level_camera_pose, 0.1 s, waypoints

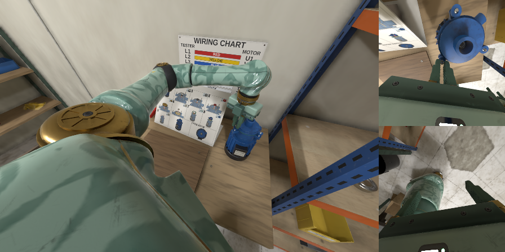R 329 611 -202, 0 100 -1, 47 -1 -88, 110. L 200 379 375, 0 100 -1, 66 0 -75, 9. Base. Head 55 46. Camera 599, 0 72 69, 100 0 0
R582653200500600499547499412110 L550595344500600499566500425009 B500500500 E500500

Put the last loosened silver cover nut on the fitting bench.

R582653200500600499548499412110 L550591336500600499566500425000 E497501
